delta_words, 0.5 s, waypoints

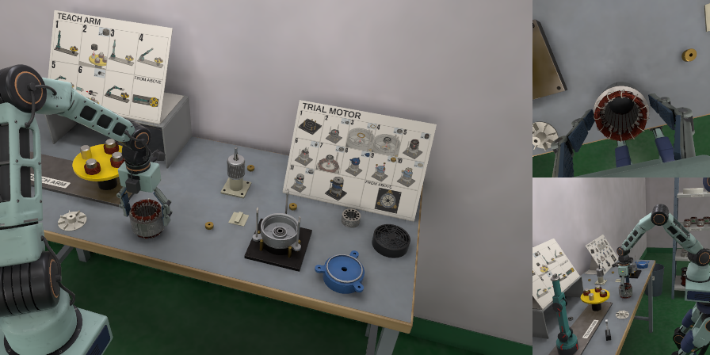R -313 1002 1055, 0 100 0, 96 0 -28, 112. Base. Camera 1057, 2 63 78, 100 -3 0

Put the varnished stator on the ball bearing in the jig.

R down 1 tipaway 0 close 28
